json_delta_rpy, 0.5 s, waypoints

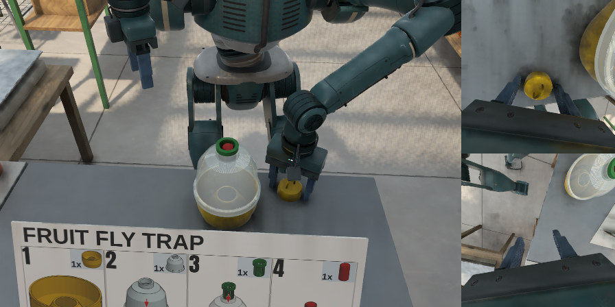R 304 -265 246, 0 0 -100, 94 33 0, 58. L 426 23 16, -1 0 -100, -55 -83 1, 67. Base. Camera 951 -184 643, -71 10 -69, 13 99 2

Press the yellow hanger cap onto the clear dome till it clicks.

{"right": {"position": {"x": -0.1, "y": -0.1, "z": 0.0}}, "left": {"position": {"x": -0.1, "y": 0.1, "z": 0.1}, "rotation": {"roll": 0.0, "pitch": 0.0, "yaw": -0.1}, "grip": 0.38}, "base": {"forward": -0.2, "left": 0.0, "turn_left": 0.0}}
